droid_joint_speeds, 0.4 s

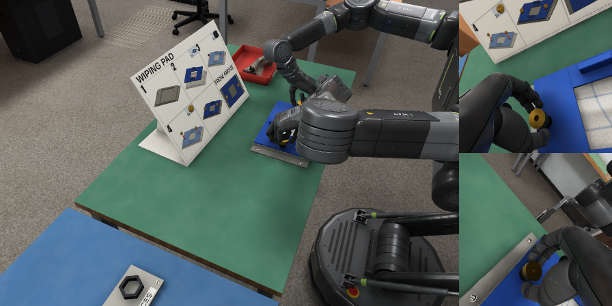R joints 97 14 -106 70 119 -105 -142, 457 -101 50, 0 1 -100, -96 -28 0, 31, tips 15 24 125, 24 70 125, 6 69 125, -10 40 66, -21 39 60. L joints 104 31 -113 122 50 -83 115, 457 102 51, 0 -2 -100, -96 -28 0, 31, tips 15 -24 124, 24 -70 125, 6 -70 125, -10 -40 66, -21 -39 59. Torso joints 223. Base. Camera 316 836 720, 28 -65 -71, -91 -41 0

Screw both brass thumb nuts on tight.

[0.04, -0.12, -0.05, 0.17, -0.38, -0.15, -0.67, 0.68, 0.000, 0.000, 0.000, 0.000, 0.000, 0.000, 0.000, 0.000, 0.000, 0.000, 0.000, 0.000, 0.000, 0.000, 0.000, -0.14, -0.27, 0.17, -0.29, 0.36, -0.56, 0.74, 0.69, 0.000, 0.000, 0.000, 0.000, 0.000, 0.000, 0.000, 0.000, 0.000, 0.000, 0.000, 0.000, 0.000, 0.000, 0.000, 0.002, 0.000, 0.000, 0.000]
